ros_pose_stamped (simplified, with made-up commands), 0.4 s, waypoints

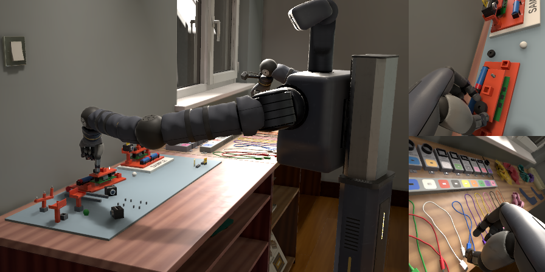R 573 -498 211, -4 -8 -100, 81 -59 1, 13, tips 15 27 124, 15 66 126, 7 44 74, -10 40 66, -22 39 60. L 728 281 79, 0 0 -100, -81 59 0, 12, tips 15 -28 125, 15 -65 126, 7 -44 63, -10 -43 56, -22 -42 51. Base. Camera -587 1343 551, 61 -77 -21, -78 -62 2
right_pose: {position: {x: 0.5728, y: -0.4981, z: 0.2107}, orientation: {x: 0.890, y: 0.454, z: -0.037, w: 0.026}}
right_gripper: {position: 0.0125}
right_thumb: {thumb_x: 0.0148, thumb_y: 0.0274, thumb_z: 0.1245}
right_index: {index_x: 0.0151, index_y: 0.0662, index_z: 0.1258}
right_middle: {middle_x: 0.0066, middle_y: 0.0436, middle_z: 0.0739}
right_ring: {ring_x: -0.0101, ring_y: 0.0402, ring_z: 0.0658}
right_little: {little_x: -0.0215, little_y: 0.0387, little_z: 0.0598}
left_pose: {position: {x: 0.7284, y: 0.2815, z: 0.0793}, orientation: {x: -0.454, y: 0.891, z: 0.000, w: 0.000}}
left_gripper: {position: 0.0120}
left_thumb: {thumb_x: 0.0152, thumb_y: -0.0276, thumb_z: 0.1247}
left_index: {index_x: 0.0151, index_y: -0.0648, index_z: 0.1257}
left_middle: {middle_x: 0.0069, middle_y: -0.0444, middle_z: 0.0629}
left_ring: {ring_x: -0.0099, ring_y: -0.0426, ring_z: 0.0560}
left_little: {little_x: -0.0219, little_y: -0.0421, little_z: 0.0508}
base: {forward: 0.0000, left: 0.0000, turn_left: 0.000}

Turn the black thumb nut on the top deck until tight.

right_pose: {position: {x: 0.5724, y: -0.4982, z: 0.2109}, orientation: {x: 0.890, y: 0.454, z: -0.037, w: 0.026}}
right_gripper: {position: 0.0120}
right_thumb: {thumb_x: 0.0147, thumb_y: 0.0272, thumb_z: 0.1244}
right_index: {index_x: 0.0151, index_y: 0.0664, index_z: 0.1258}
right_middle: {middle_x: 0.0065, middle_y: 0.0435, middle_z: 0.0738}
right_ring: {ring_x: -0.0102, ring_y: 0.0403, ring_z: 0.0658}
right_little: {little_x: -0.0213, little_y: 0.0386, little_z: 0.0598}
left_pose: {position: {x: 0.7259, y: 0.2816, z: 0.0879}, orientation: {x: -0.675, y: 0.738, z: 0.002, w: -0.001}}
left_gripper: {position: 0.0177}
left_thumb: {thumb_x: 0.0152, thumb_y: -0.0231, thumb_z: 0.1242}
left_index: {index_x: 0.0151, index_y: -0.0695, index_z: 0.1248}
left_middle: {middle_x: 0.0064, middle_y: -0.0427, middle_z: 0.0712}
left_ring: {ring_x: -0.0099, ring_y: -0.0404, ring_z: 0.0621}
left_little: {little_x: -0.0215, little_y: -0.0397, little_z: 0.0554}
